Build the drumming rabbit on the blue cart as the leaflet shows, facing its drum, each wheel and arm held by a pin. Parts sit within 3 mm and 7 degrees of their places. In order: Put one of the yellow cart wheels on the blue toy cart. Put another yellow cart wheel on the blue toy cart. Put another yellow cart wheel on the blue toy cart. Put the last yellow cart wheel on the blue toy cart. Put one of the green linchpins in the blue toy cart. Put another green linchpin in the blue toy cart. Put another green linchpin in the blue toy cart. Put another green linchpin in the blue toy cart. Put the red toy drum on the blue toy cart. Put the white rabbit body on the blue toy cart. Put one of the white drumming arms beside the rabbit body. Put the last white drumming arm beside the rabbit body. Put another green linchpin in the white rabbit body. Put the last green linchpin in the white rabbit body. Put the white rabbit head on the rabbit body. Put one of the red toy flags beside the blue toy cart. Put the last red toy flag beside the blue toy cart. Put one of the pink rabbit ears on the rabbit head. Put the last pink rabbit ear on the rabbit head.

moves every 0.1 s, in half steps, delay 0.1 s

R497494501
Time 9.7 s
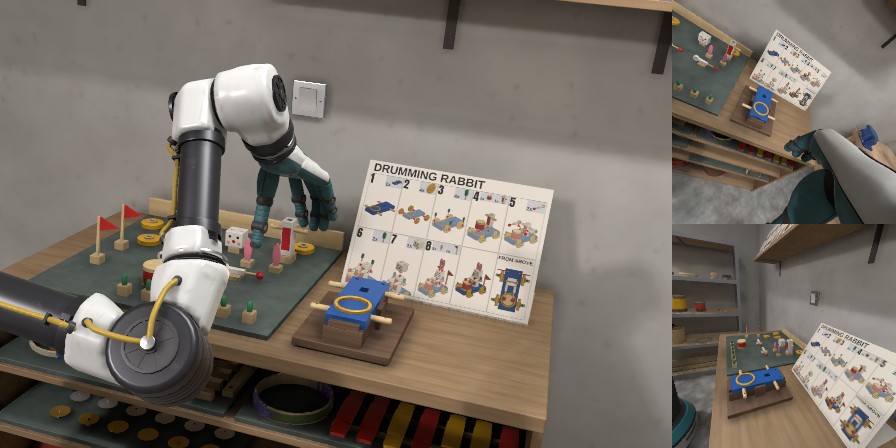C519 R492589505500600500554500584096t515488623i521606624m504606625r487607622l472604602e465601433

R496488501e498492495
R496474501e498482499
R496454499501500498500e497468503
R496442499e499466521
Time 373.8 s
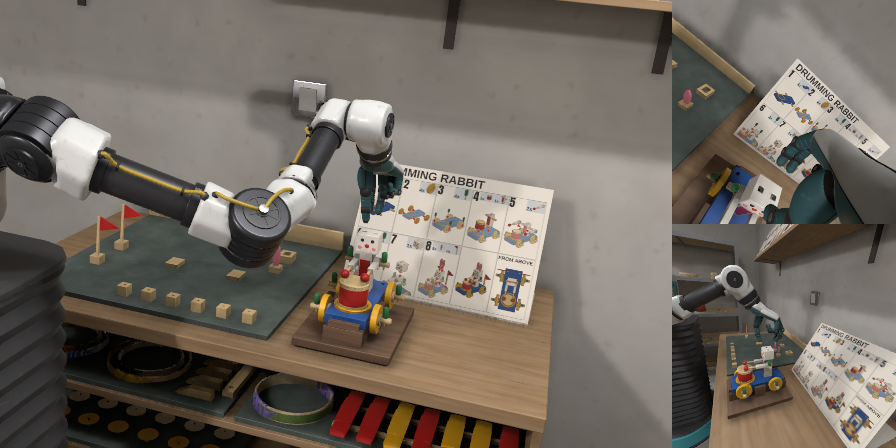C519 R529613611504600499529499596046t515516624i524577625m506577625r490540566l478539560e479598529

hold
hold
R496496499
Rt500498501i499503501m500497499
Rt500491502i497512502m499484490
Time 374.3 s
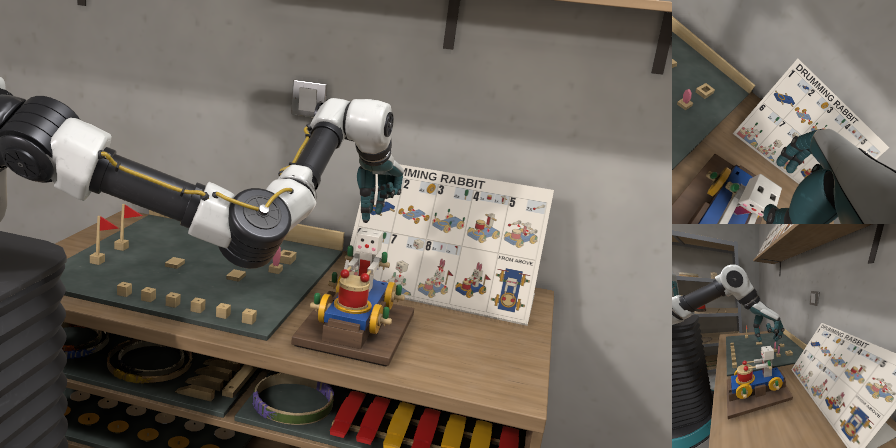C519 R529613611504600499529499596046t515516624i524578626m506577625r490540566l478539560e479597529

Rt500481501i495518501m499472474
Rt500477499i494522498m500471457
Rt500481497i494517496m501483463
Ri498510497m500495476
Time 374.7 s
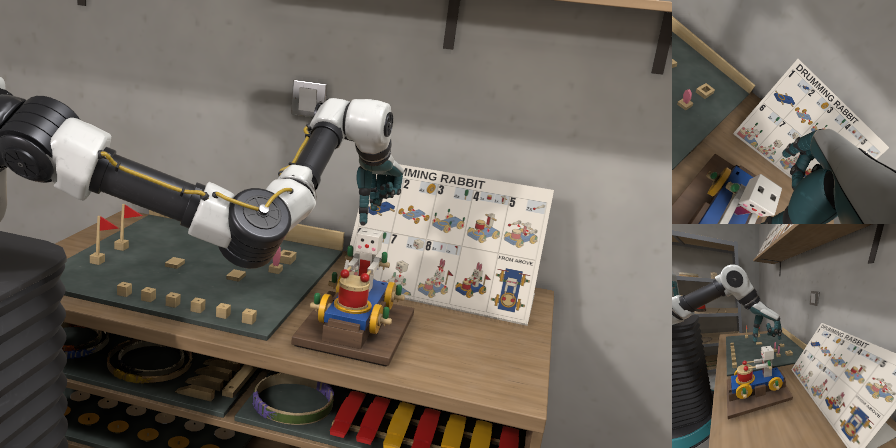C519 R529613611504600499529499596066t515492624i517603625m505544584r490540566l478539560e479597529

Ri498503499m501499491
Rm500500496
hold
R496496501t500510501i499494501
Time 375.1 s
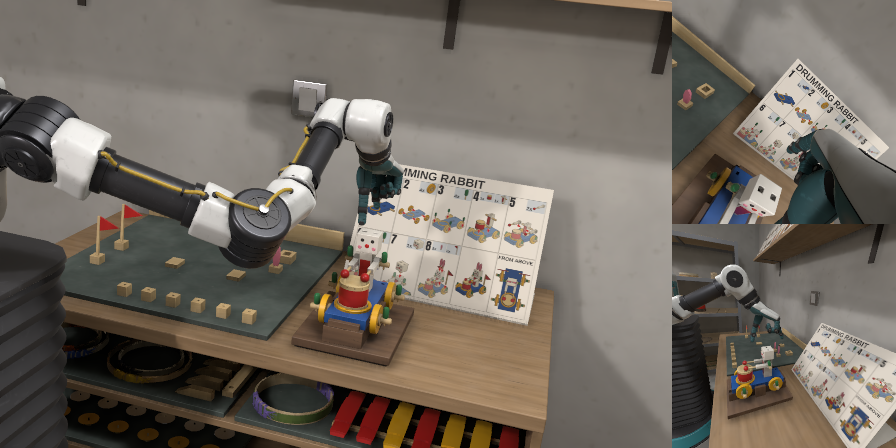C519 R529613611504600499529499596071t515488623i516605624m506544574r490540566l478539560e479597529

R486498504497500490500t500517502i499489502
R475504510494500481500t500516501i500486501
R464522517491498471500t500513500i500487500
R459540519489498464500t500512500i500489500
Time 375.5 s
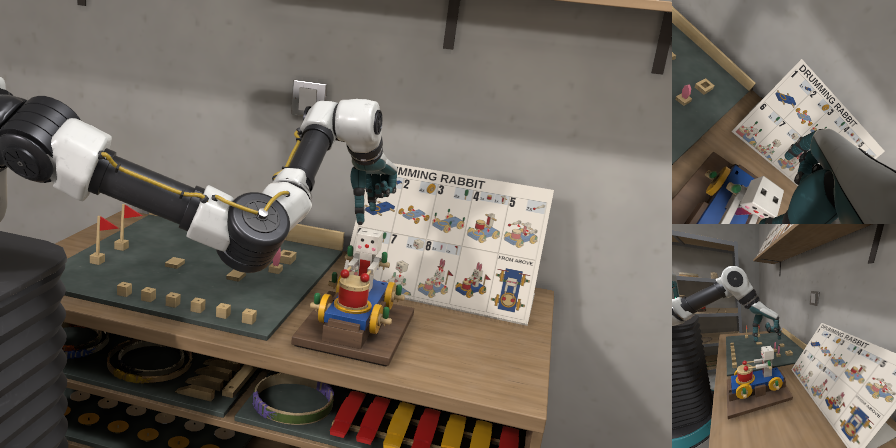C519 R526615613515599496529499596046t515506624i515590625m506544574r490540566l478539560e477601529

R456566522488500462500t500513500i500488500
R456584522488500462500t500513500i500488500
R456598522488500462500t500510500i500488500
R458602521488498462500t500508500i500488500
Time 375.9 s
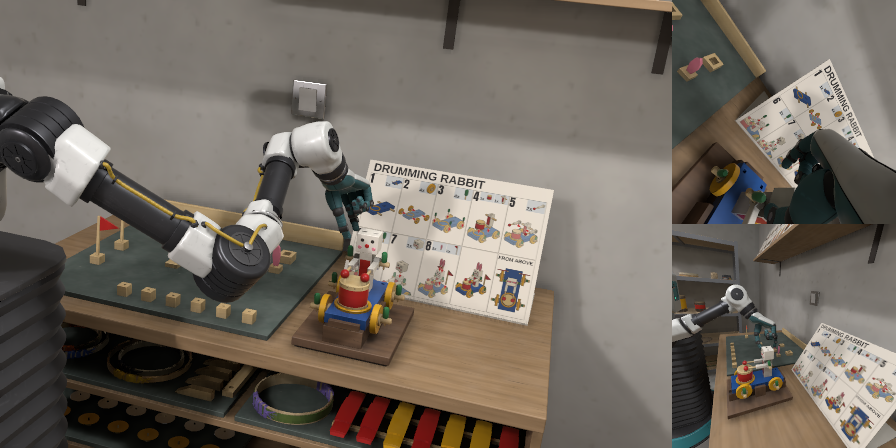C519 R519630617539591489529499596024t515521624i515576626m506544574r490540566l478539560e467619533

R465588515490500469500t500508500i500488500
R475566510492500476500t500501499i500496499
R485536505495500485500t501514497i502485496m500500498r500500498l501500498
R493512502498500493500t500503500i500497500m500500501r500500501l501500500
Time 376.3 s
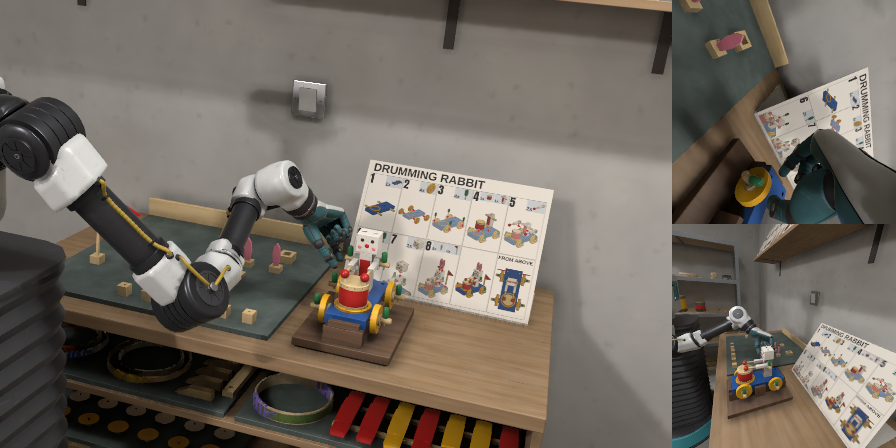C519 R514644620554582484528500596011t515528624i516564624m506544574r490540566l479539559e453633537

Rm500500501r500500501
Rt500501500i500499500m500500501r500500501
Rt501515495i502485494m500500497r500500497l500500498
R496502499t500499500i499501500m501500500r500500499l499500500
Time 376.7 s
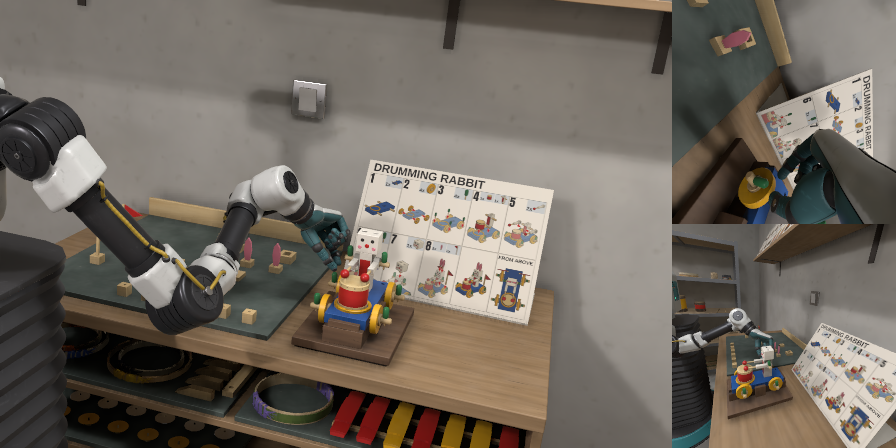C519 R514645620555582484528500596001t516535623i516557623m506544574r490540566l479539559e452634537

R498514499m500500501r500500501l500500501
R498526499t499491503r500500502l500500501
R498530499r500500501
R499524497
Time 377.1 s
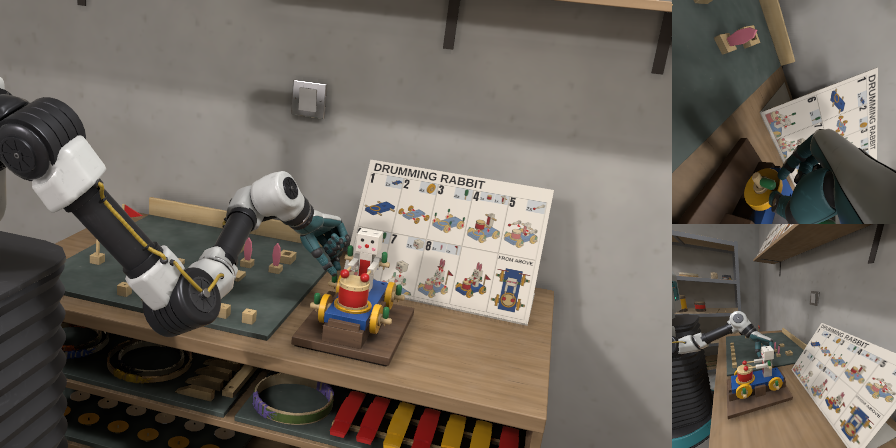C519 R514649620555582484528500596008t515530624i515562625m506544575r490540566l479539560e451635537

hold
hold
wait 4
R497496501
hold
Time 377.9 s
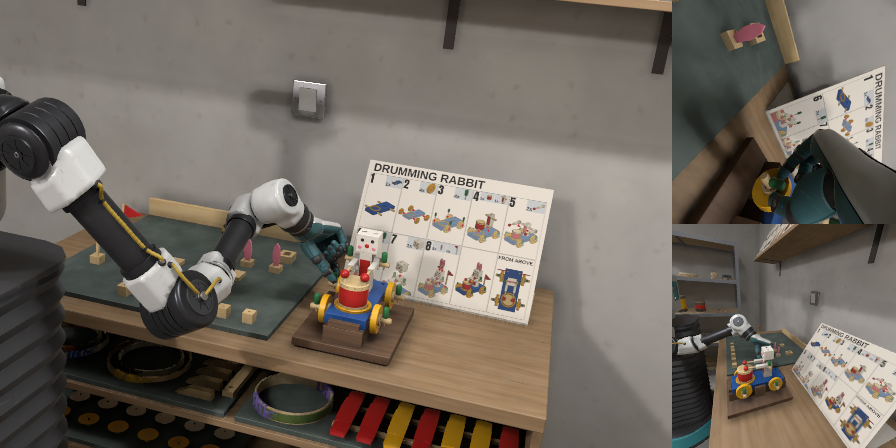C519 R515651620555582484528500596008t515530625i515562625m506544575r490540566l479539559e450636536

hold
R498496499
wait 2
R499496502
R501496504
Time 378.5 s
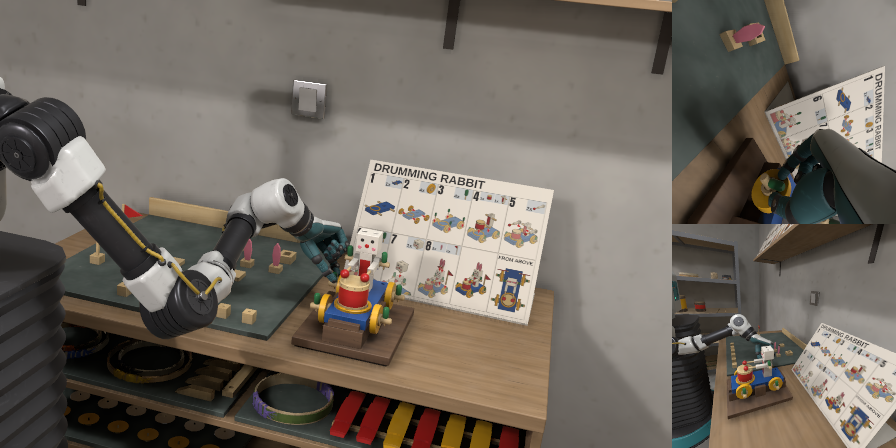C519 R515651620555582484528500596008t515530625i515562625m506544575r490540566l479539559e450636537

R499498508
R499498508
hold
hold
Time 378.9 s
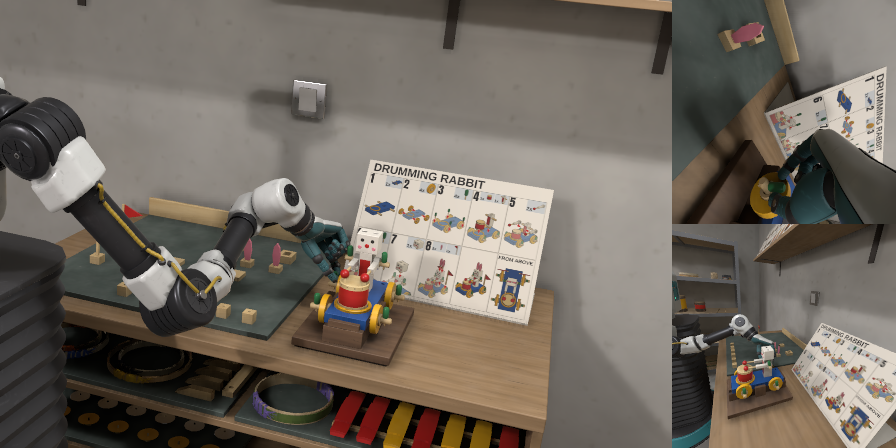C519 R515651622555582484528500596008t515530625i515562625m506544575r490540566l479539559e450636539

hold
hold
R494496494
R493494489
